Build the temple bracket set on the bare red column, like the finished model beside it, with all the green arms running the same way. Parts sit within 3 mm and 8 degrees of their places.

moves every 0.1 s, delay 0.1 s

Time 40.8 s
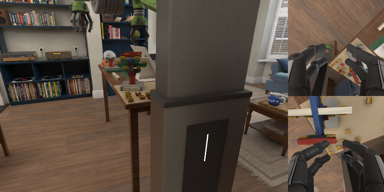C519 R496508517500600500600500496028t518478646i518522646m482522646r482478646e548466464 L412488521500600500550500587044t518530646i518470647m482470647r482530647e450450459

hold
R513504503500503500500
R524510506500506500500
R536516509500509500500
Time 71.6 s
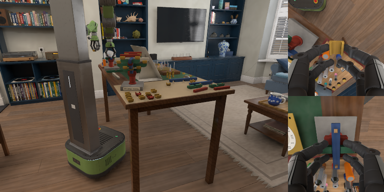C519 R410547719500600499406500465031t518477647i518523646m482523647r482477647e426486643 L365531740500600499416500554026t518521646i518480646m482489643r482511643e358483665

hold
R500497498
hold
R501499498
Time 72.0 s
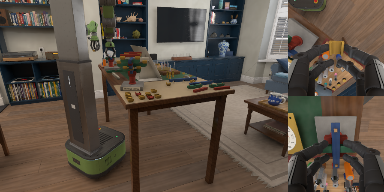C519 R409546719500600499406500465031t518477647i518523646m482523647r482477647e426486643 L365531740500600499416500554026t518521646i518480646m482489643r482511643e358483665

hold
R502493499 L504500497500505500500
R505484499500501500500 L509500495500512500500
R514475499500503500500 L516501492500521500500
R525468498500505500500 L521502490501528500500
